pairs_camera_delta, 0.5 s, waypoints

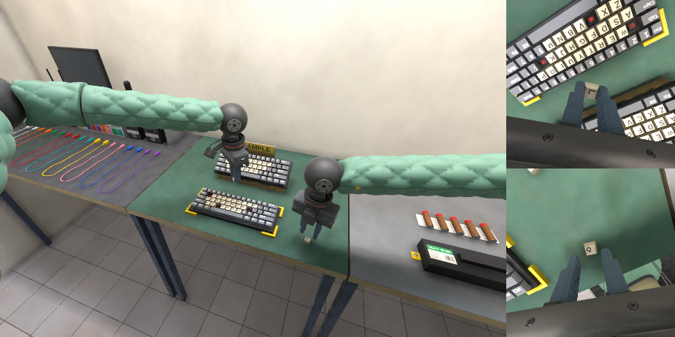R 163 182 640, 0 80 60, 82 34 -46, 28. L -59 28 741, 0 80 60, -49 -52 69, 16. Camera 578, 0 -80 -60

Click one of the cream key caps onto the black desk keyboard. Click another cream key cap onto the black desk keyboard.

R: position x=+0 y=+0 z=+0 | L: position x=+25 y=+43 z=-15 rotation rx=-0.1 ry=+17.9 rz=+13.5 grip=-16
